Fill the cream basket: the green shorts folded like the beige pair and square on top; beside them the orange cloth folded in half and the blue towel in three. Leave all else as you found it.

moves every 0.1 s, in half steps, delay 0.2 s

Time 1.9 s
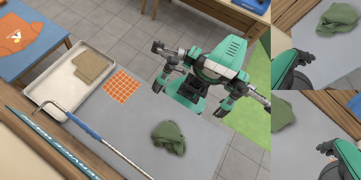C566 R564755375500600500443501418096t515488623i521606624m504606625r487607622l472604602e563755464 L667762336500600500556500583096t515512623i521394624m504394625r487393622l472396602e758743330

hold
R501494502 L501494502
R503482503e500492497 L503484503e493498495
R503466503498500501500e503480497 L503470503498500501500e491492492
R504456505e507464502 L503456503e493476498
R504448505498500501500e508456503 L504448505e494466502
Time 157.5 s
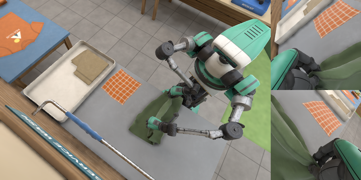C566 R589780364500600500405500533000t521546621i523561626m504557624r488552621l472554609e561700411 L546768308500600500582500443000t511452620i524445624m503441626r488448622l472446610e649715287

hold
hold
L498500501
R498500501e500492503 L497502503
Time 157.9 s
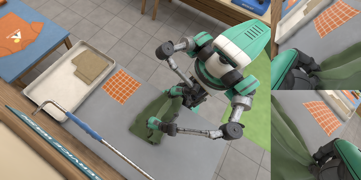C566 R590780364500600500405500532000t521546621i523561626m504557624r488552621l472554609e561700411 L547768308500600500582500443000t511452620i524445624m503441626r488448622l472446610e649715287

R495502504500502500500e503488500 L493506504500498500500
R491506505499504498500e503486503 L484510506
R488512508499504496500e498490510 L478522509500496500500
R480508507499504496500e495488518 L470518511498494501500
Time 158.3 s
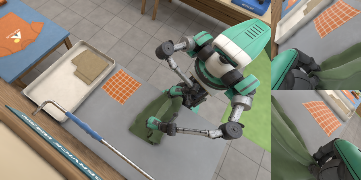C566 R589780364500600500406500533000t521546621i523561626m504557624r488552621l472554609e561698411 L546768308500600500583500444000t511452620i524445624m503441626r488448622l472446610e648715288

R481514512499506496500 L469530514500494500500
R481516512499508496500 L465530515500494500500
R480518510498508494500 L464534513500494500500
R478518509498508494500 L462532512498492501500
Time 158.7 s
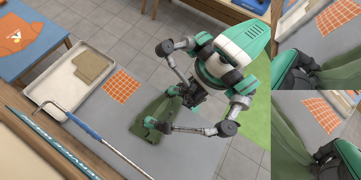C566 R585783366503600499407503537000t521546621i523561626m504557624r488552621l472554609e560698415 L539774311500600500585500447000t511452620i524445624m503441626r488448622l472446610e641718293

R480518510499506496500 L467532511498492501500
R482516510497506497500 L471530509500494500500
R485516508496508495500 L475530508500494500500
R487518506498508494500 L477528507498494501500
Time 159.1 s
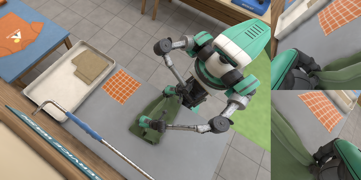C566 R581788368506600497409507541000t521546621i523561626m504557624r488552621l472554609e558700420 L532781313500600500587500451000t511452620i524445624m503441626r488448622l472446610e634722299

R487520506499506496500e490524516 L481530506498494501500
R490522506499506496500e489526518 L483532505
R490524506498508494500 L484534503500496500500
R488522505496508495500 L484532503498494501500
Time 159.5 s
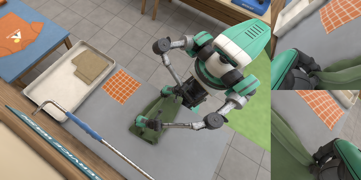C566 R578792370510599495412511546000t521545621i523561626m504557624r488552621l472554609e556704423 L528788315500600500589500455000t511452620i524445624m503441626r488448622l472446610e630726304

R491522505496506495500 L486532505498494501500
R494522505496506495500 L487530503500496500500
R494520502499506496500 L489526502501496502500
R496514501499504496500 L493520501
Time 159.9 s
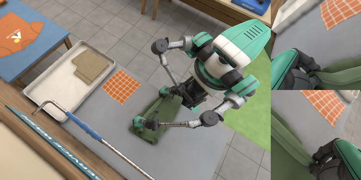C566 R576796370512599492414515550000t521545621i523561626m504557624r488552621l472554609e555707425 L525794316500600499590500457000t511452620i524446624m503441626r488448622l472446610e628729308

R498508501 L496510501
R500504503 L500504500
L500500500
hold
